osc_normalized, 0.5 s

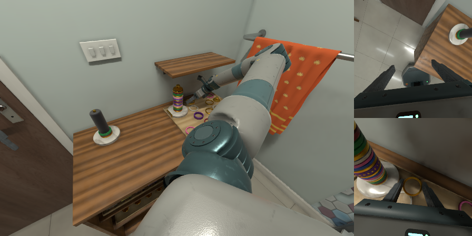R 326 -894 50, 62 -18 -77, -27 -96 0, 65. L 602 -27 305, 0 0 -100, 0 -100 0, 128. Base. Head -66 41. Camera 88 -81 603, 30 -69 -66, -92 -40 0

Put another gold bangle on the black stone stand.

[-0.263, 0.670, 0.125, -0.001, -0.004, 0.238, 0.07, -0.002, 0.002, 0.001, 0.000, 0.000, 0.000, -1.00, 0.000, 0.000, 0.000, 0.000, 0.000]
